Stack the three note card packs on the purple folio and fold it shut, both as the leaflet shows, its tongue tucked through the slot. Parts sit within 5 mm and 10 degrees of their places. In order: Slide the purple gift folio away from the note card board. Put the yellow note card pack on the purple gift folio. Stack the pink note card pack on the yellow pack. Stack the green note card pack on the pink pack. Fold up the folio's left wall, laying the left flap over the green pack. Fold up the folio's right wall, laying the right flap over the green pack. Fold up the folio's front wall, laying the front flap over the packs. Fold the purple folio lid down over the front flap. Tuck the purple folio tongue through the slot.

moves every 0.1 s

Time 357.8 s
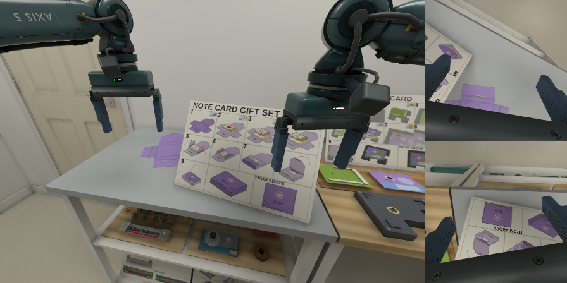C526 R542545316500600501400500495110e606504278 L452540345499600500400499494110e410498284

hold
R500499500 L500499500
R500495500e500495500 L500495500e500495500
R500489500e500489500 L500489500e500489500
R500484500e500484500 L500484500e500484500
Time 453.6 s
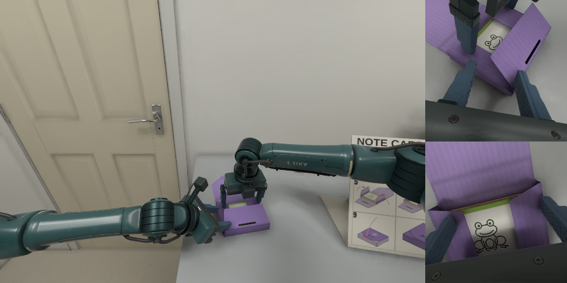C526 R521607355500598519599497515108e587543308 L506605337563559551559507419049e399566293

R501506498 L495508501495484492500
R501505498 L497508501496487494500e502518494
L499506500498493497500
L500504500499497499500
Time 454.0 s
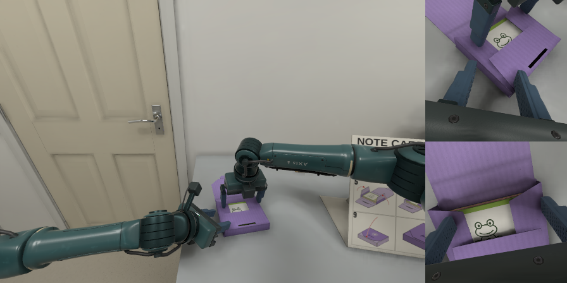C526 R521607355500598518599498515108e587543308 L505606337559557557571498429048e399574290

hold
hold
R501492500
R499481506500499500500
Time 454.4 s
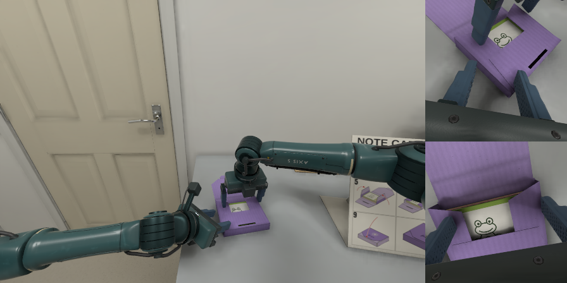C526 R521605355500598518599497515108e587542308 L505606337559556557571497430049e399574290

R494482527505499501500
R489492547508499502500
R486500559510499503500
R486503560511499503500
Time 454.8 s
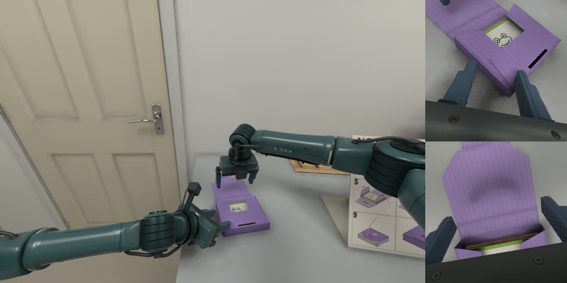C526 R517601375497596529599499516108e579542311 L505606337559556557571497430049e399574290

R486504560511499503500
R487506557511499503500
R491512543509500502500
R495515528506500501500
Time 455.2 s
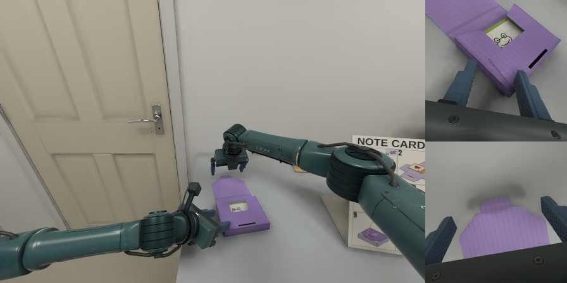C526 R512605395493591541599500516108e564547314 L505606337559556557571497430048e399574290

R497510514504500501500
R499504505
hold
hold
hold
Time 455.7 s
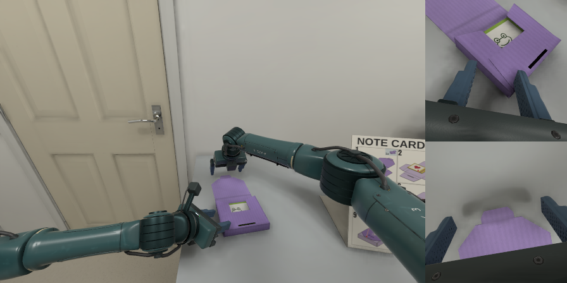C526 R512607398493590543599500516108e562549315 L505606337559556557571497430049e399574290

hold
hold
R500501501
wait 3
R499504500500500500460
R498509500500500500460
